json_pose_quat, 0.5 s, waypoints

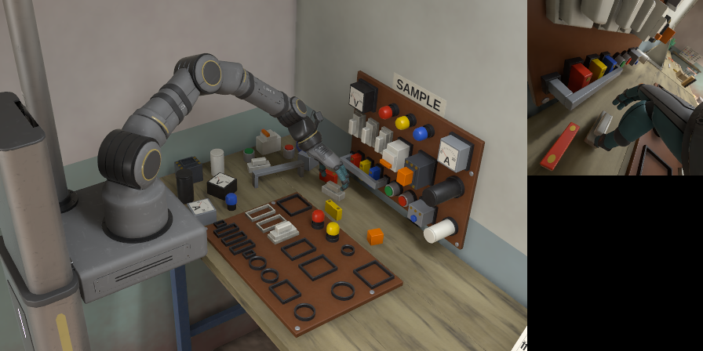R 619 28 53, 26 4 -97, 15 -99 0, 61, tips 12 2 104, 18 76 105, 4 76 105. Base. Camera -361 -1138 1081, 45 70 -56, 84 -54 0
{"arm": {"position": [0.619, 0.028, 0.053], "rotation": [0.011, -0.989, -0.072, -0.130], "gripper": 0.061, "thumb": [0.012, 0.002, 0.104], "index": [0.018, 0.076, 0.105], "middle": [0.004, 0.076, 0.105]}, "base": [0.000, 0.000, 0.000]}

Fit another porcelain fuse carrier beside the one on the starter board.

{"arm": {"position": [0.620, 0.031, 0.035], "rotation": [0.009, -0.989, -0.073, -0.129], "gripper": 0.047, "thumb": [0.013, 0.011, 0.104], "index": [0.018, 0.069, 0.105], "middle": [0.004, 0.069, 0.105]}}
